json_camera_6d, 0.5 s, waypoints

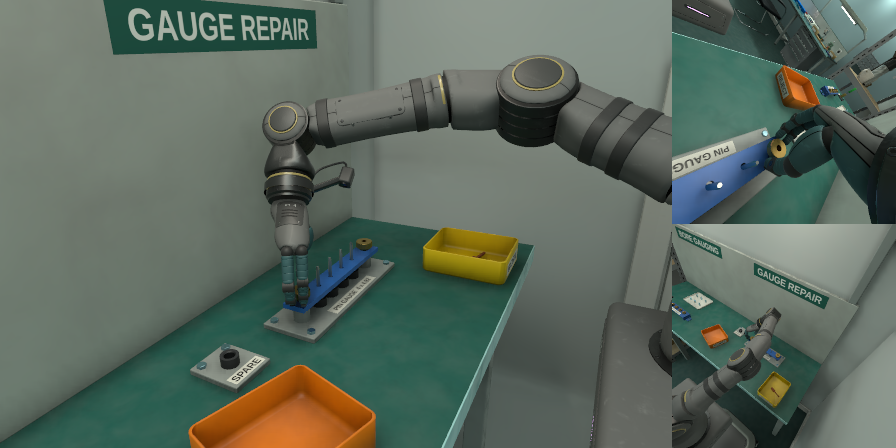R -47 85 613, 3 94 34, -3 34 -94, 30, tips 13 18 105, 20 60 105, 5 60 105. Base. Camera 1142, -3 -94 -35
{"arm": {"position": [-0.047, 0.085, 0.613], "rotation": [0.999, -0.018, -0.044, -0.035, 0.341, -0.939], "gripper": 0.030, "thumb": [0.013, 0.018, 0.105], "index": [0.020, 0.060, 0.105], "middle": [0.005, 0.060, 0.105]}, "base": [0.000, 0.000, 0.000]}

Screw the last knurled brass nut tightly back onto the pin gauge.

{"arm": {"position": [-0.048, 0.085, 0.613], "rotation": [0.970, 0.055, -0.235, -0.239, 0.345, -0.908], "gripper": 0.006, "thumb": [0.015, 0.040, 0.099], "index": [0.019, 0.049, 0.103], "middle": [0.005, 0.051, 0.102]}, "base": [0.000, 0.000, 0.000]}
